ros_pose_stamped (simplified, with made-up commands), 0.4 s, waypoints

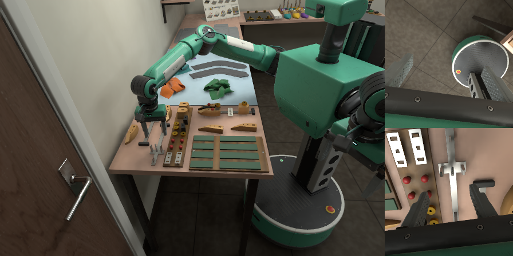R 743 -114 918, -2 0 -100, 92 -38 -2, 64. L 399 401 1056, 0 0 -100, 0 -100 0, 110. Base. Camera 828 599 1492, -25 -74 -63, -93 37 -7
right_pose: {position: {x: 0.7434, y: -0.1138, z: 0.9180}, orientation: {x: -0.831, y: -0.557, z: 0.008, w: 0.006}}
right_gripper: {position: 0.0640}
left_pose: {position: {x: 0.3990, y: 0.4013, z: 1.0558}, orientation: {x: 1.000, y: 0.001, z: 0.000, w: 0.001}}
left_gripper: {position: 0.1100}
base: {forward: 0.0000, left: 0.0000, turn_left: 0.000}

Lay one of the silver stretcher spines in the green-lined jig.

right_pose: {position: {x: 0.7585, y: -0.1040, z: 0.8901}, orientation: {x: -0.854, y: -0.520, z: 0.005, w: 0.003}}
left_pose: {position: {x: 0.3994, y: 0.3999, z: 1.0564}, orientation: {x: 1.000, y: 0.000, z: -0.001, w: -0.001}}
base: {forward: 0.0002, left: -0.0001, turn_left: 0.000}
